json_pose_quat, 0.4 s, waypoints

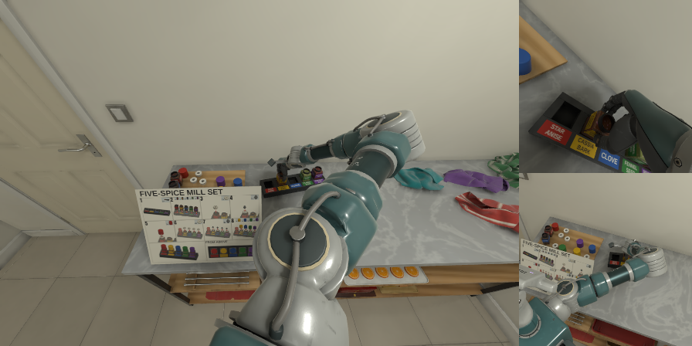R 180 -696 84, -1 3 -100, 52 -86 -3, 39, tips 16 19 124, 24 72 126, 6 73 125, -10 43 56, -22 42 51. Base. Head -70 45. Camera 78 -84 709, 24 -66 -71, -94 -34 0
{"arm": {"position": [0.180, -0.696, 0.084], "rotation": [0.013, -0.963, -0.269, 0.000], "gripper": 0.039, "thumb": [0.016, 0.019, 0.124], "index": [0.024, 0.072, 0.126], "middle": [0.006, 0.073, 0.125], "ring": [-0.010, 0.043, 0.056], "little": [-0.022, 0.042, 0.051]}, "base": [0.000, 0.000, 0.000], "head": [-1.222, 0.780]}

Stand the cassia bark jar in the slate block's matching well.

{"arm": {"position": [0.180, -0.693, 0.076], "rotation": [-0.003, -0.963, -0.268, 0.009], "gripper": 0.024, "thumb": [0.017, 0.041, 0.120], "index": [0.023, 0.061, 0.123], "middle": [0.005, 0.062, 0.122], "ring": [-0.010, 0.044, 0.055], "little": [-0.021, 0.041, 0.052]}, "head": [-1.209, 0.778]}
